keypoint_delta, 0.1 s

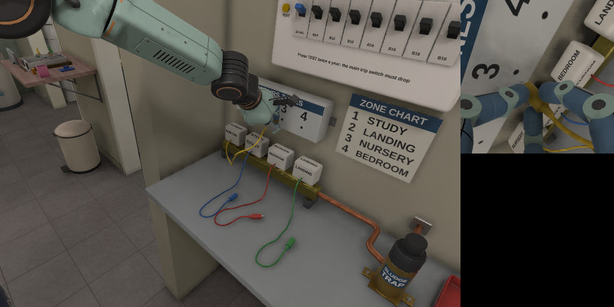R 126 345 662, 48 68 55, -51 73 -46, 12, tips 0 -17 147, 13 3 147, -12 3 145. Camera 584, 2 56 83, 100 -3 0

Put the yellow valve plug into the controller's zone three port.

R504501503495508495507490507t500500500i486498494m513499494
